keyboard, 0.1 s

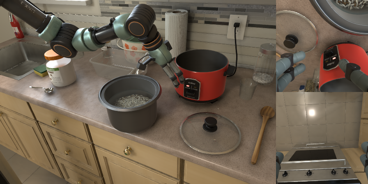R -195 291 -21, 0 100 0, 49 0 87, 126, tips 0 -75 146, 12 74 147, -12 74 147. L 86 392 647, 41 90 14, -35 1 94, 56, tips 0 37 145, 12 -36 146, -12 -36 146. Camera 580, -5 56 82, 100 9 0

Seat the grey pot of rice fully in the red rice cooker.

L> a14 r2 s2 i2 e3 j1 x4 thumb 0 -3 0 index 0 3 0 middle 0 3 0
